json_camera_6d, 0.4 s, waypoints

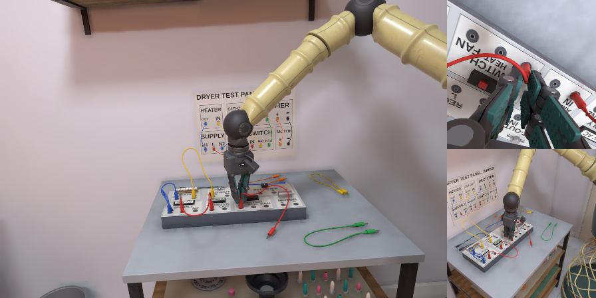R 49 144 914, 3 92 39, -96 13 -25, 10. Camera 499, -6 -95 -30
{"arm": {"position": [0.049, 0.144, 0.914], "rotation": [0.282, 0.368, -0.886, -0.959, 0.135, -0.249], "gripper": 0.010}}

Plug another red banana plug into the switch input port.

{"arm": {"position": [0.049, 0.146, 0.915], "rotation": [0.282, 0.367, -0.886, -0.959, 0.134, -0.249], "gripper": 0.028}}
